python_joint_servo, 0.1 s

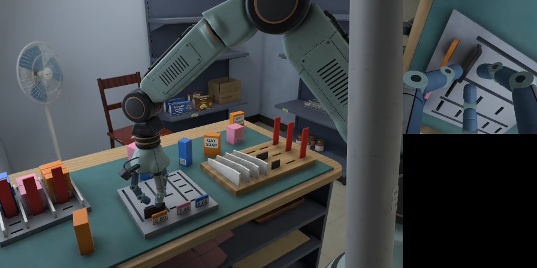R joints -34 26 98 -4 51 39, 392 286 931, -5 1 -100, 100 -5 -5, 22, tips 0 -19 147, 16 9 147, -16 10 146. Torso joints 247. Base. Camera -195 536 1378, 76 -52 -40, -57 -82 -3
arm.servo_j([-0.597, 0.446, 1.715, -0.066, 0.886, 0.682])
arm.gripper.move(0.022)
arm.move_thumb(0.000, -0.019, 0.147)
arm.move_index(0.016, 0.009, 0.147)
arm.move_middle(-0.016, 0.010, 0.146)
torso.move(0.247)
base.move(0.000, 0.000, 0.000)

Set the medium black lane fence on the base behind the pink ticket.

arm.servo_j([-0.549, 0.387, 1.762, -0.069, 0.892, 0.636])
arm.move_index(0.017, 0.009, 0.147)
arm.move_middle(-0.016, 0.010, 0.147)
